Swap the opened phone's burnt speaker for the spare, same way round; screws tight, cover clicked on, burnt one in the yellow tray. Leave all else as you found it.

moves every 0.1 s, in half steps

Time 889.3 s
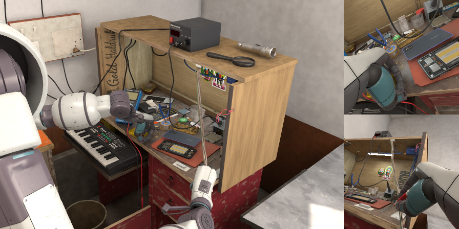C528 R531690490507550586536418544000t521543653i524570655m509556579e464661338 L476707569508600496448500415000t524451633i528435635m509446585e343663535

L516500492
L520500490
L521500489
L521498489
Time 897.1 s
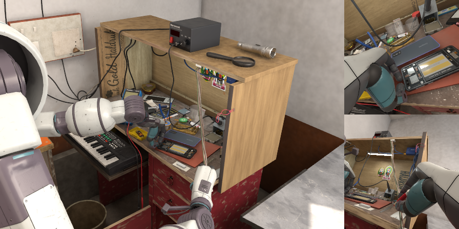C528 R531690490507550586536418544000t522543653i524570655m509556579e464661338 L488707562508600496457500410000t524456634i527428635m509446592e358667529

hold
hold
hold
hold
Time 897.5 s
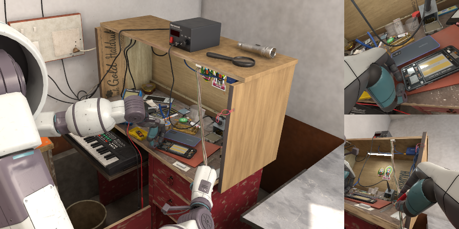C528 R531690490507550586536418544000t522543653i524570655m509556579e464661338 L488707562508600496457500410000t524456634i527428635m509446592e358667529

hold
hold
Rt500509497
hold
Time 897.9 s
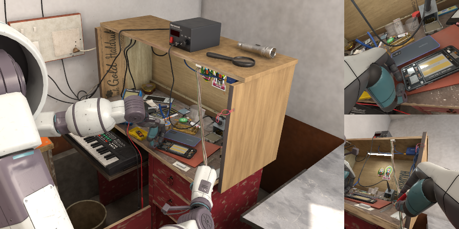C528 R531690490507550586536418544000t522543653i524570655m509556579e464661338 L488707562508600496457500410000t524456634i527428635m509446592e358667529

hold
hold
hold
hold
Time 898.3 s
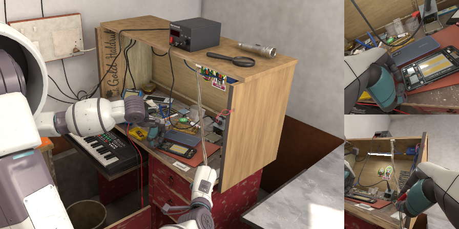C528 R531690490507550586536418544000t521543653i524570655m509556579e464661338 L488707562508600496457500410000t524456634i527428635m509446592e358667529

Li500500501
hold
hold
hold
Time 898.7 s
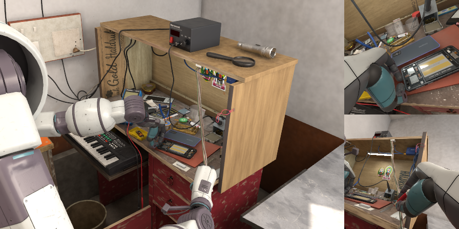C528 R531690490507550586536418544000t521543653i524570655m509556579e464661338 L488707562508600496457500410000t524456634i527428636m509446592e358667529

hold
Li500500499
hold
hold
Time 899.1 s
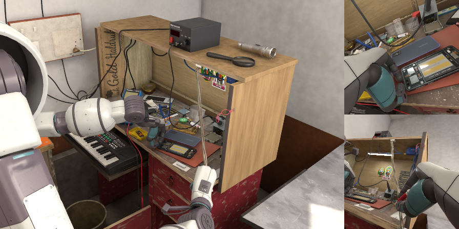C528 R531690490507550586536418544000t521543653i524570655m509556579e464661338 L488707562508600496457500410000t524456634i527428635m509446592e358667529

hold
hold
hold
L503500501
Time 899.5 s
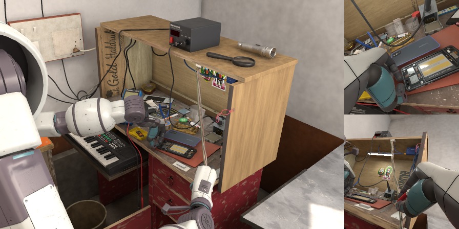C528 R531690490507550586536418544000t521543653i524570655m509556579e464661338 L488707562508600496457500410000t524456634i527428635m509446592e358667529

L504500499
Lt500499499
L503500498
L503500498
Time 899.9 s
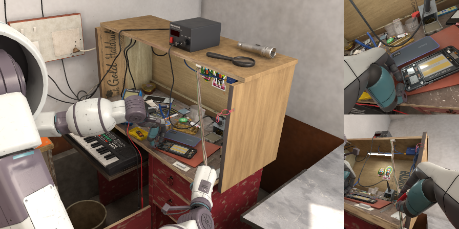C528 R531690490507550586536418544000t521543653i524570655m509556579e464661338 L489707562508600496457500410000t524455633i527428635m509446592e359667529

hold
L502502499
hold
Li500500501
hold
Lt501501501
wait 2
L500500500
L498500501
L497500502
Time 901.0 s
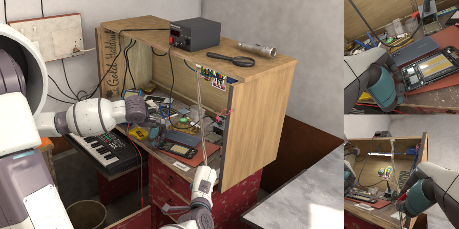C528 R531690490507550586536418544000t521543653i524570655m509556579e464661338 L489707561508600496457500410000t524455633i527428636m509446592e359667529

Rt502509498 Li500500499
L498500501
hold
hold
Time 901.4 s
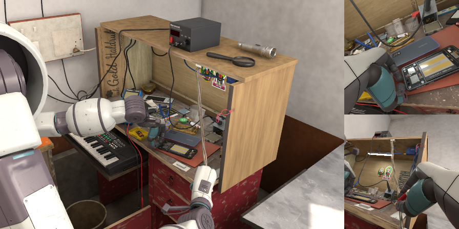C528 R531690490507550586536418544000t521543653i524570655m509556579e464661338 L489707562508600496457500410000t525456634i527428635m509446592e358667529

hold
L500502500
hold
L500502500
L500500500t499500500
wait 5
L498500501
L498502501
hold
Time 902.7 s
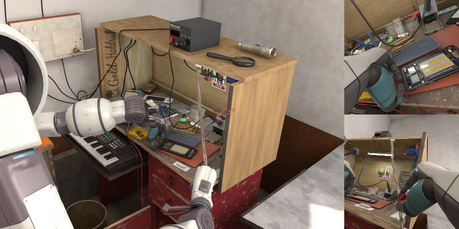C528 R531690490507550586536418544000t521543653i524570655m509556579e464661338 L488707562508600496457500410000t524455633i527428635m509446592e358667529

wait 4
Lt500497500i500503500
Lt500495500i500504500
Li500504500
Lt500496500i500504500
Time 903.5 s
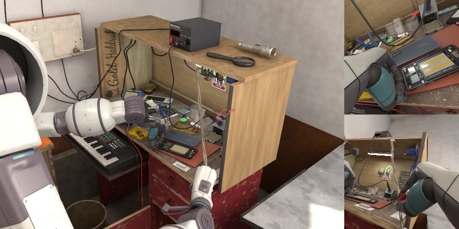C528 R531690490507550586536418544000t521543653i524570655m509556579e464661338 L488708562508600496457500410000t524452633i527431635m509446592e358667529

Lt500500499i500501500
Lt501498499i501503499m500500497
Lm500501496
Lm500500496
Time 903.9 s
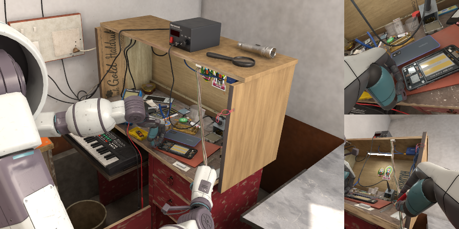C528 R531690490507550586536418544000t521543653i524570655m509556579e464661338 L488708562508600496457500410000t524451633i528433635m509446590e358667529

Li500502499m500500496
Lm500500496
hold
Lt500498499m500499497
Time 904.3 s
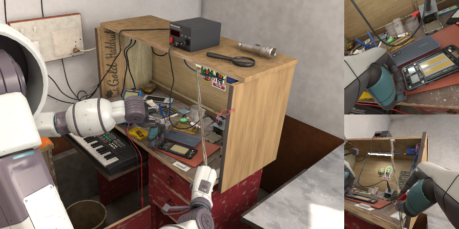C528 R531690490507550586536418544000t521543653i524570655m509556579e464661338 L488708562508600496457500410000t524451633i528433635m509446585e358667529

Lm500499499
hold
Lm500500501
hold
Lm500500501
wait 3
L500498500
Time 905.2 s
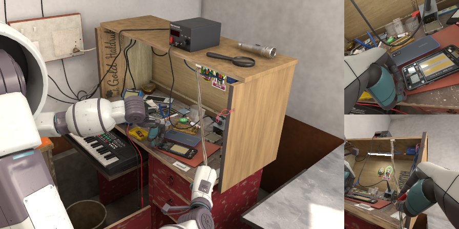C528 R531690490507550586536418544000t521543653i524570655m509556579e464661338 L488708562508600496457500410000t524451633i528433635m509445585e358667529

L500496500
hold
L500498500
hold
hold
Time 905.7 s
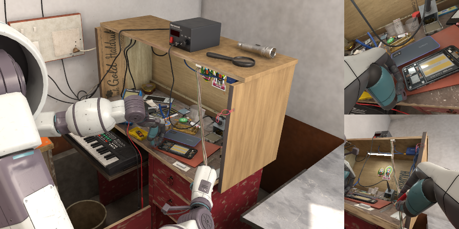C528 R531690490507550586536418544000t521543653i524570655m509556579e464661338 L488707562508600496457500410000t524451633i528433635m509445585e358667529

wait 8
L500498500
L498496501
hold
L496500501
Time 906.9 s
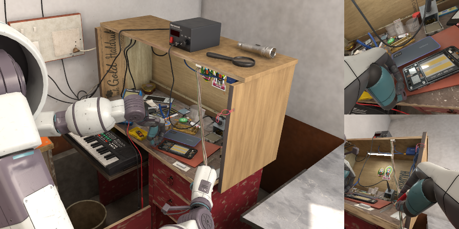C528 R531690490507550586536418544000t521543653i524570655m509556579e464661338 L488706562508600496457500410000t524451633i528433635m509445585e358667529

L496502501
L496500501
L497500502
L496500501
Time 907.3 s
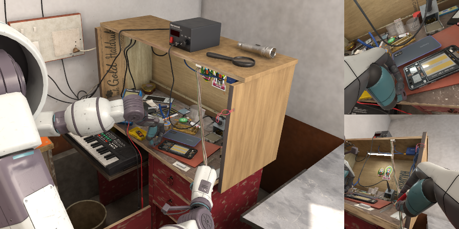C528 R531690490507550586536418544000t521543653i524570655m509556579e464661338 L487707562508600496457500410000t524451633i528433635m509445585e357667529

L496500501
hold
L498500501
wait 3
L498500501
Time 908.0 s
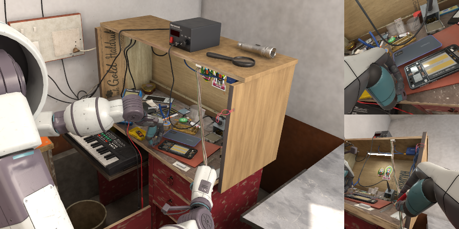C528 R531690490507550586536418544000t521543653i524570655m509556579e464661338 L487707562508600496457500410000t524451633i528433635m509445585e356667529

L496500501
L493500500
hold
hold
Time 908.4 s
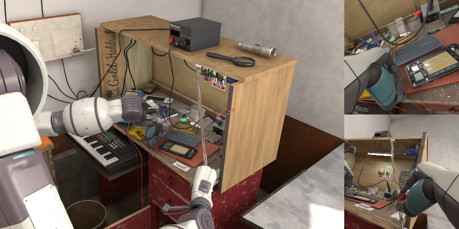C528 R531690490507550586536418544000t521543653i524570655m509556579e464661338 L486707562508600496457500410000t524451633i528433635m509445585e355667529

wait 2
L502500499
L503500498
L505502497
hold
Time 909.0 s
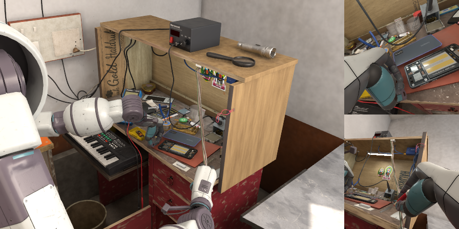C528 R531690490507550586536418544000t521543653i524570655m509556579e464661338 L486707562508600496457500410000t524451633i528433635m509445585e356667529

L502504499
hold
hold
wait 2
L500502500
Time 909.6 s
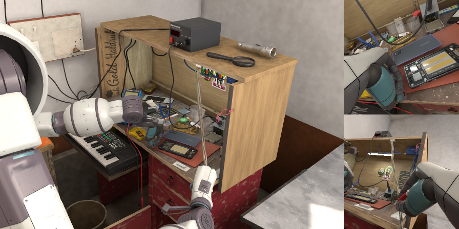C528 R531690490507550586536418544000t521543653i524570655m509556579e464661338 L486707562508600496457500410000t524451633i528433635m509445585e356667529

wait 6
L500502500
hold
hold
hold
hold
hold
Lt500499500i500500499m500500503
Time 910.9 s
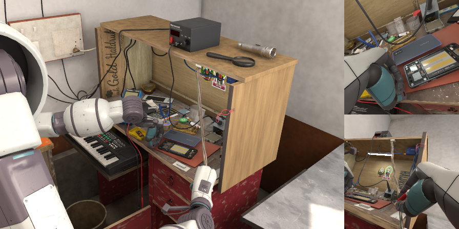C528 R531690490507550586536418544000t521543653i524570655m509556579e464661338 L486708562508600496457500410000t524451633i528433635m509445585e356667529

Lt500501500i500499500m500501504
Lt500504500i499496500m500500506
Li499496500m500501504
Lm500500503
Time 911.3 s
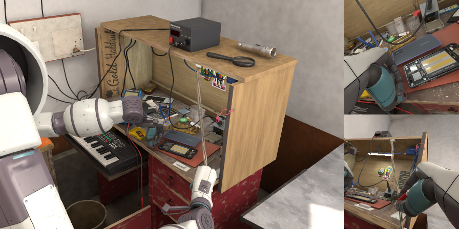C528 R531690490507550586536418544000t521543653i524570655m509556579e464661338 L486708562508600496457500410000t524453633i527430635m509446591e356667529

hold
Lt500501501
Lt500502501
hold
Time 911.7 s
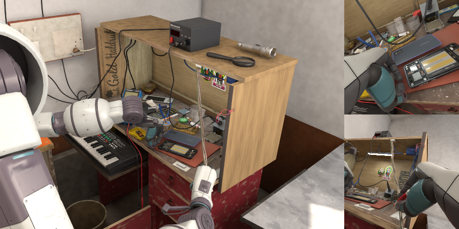C528 R531690490507550586536418544000t521543653i524570655m509556579e464661338 L486708562508600496457500410000t524454633i527429635m509446592e356667529

hold
hold
hold
hold
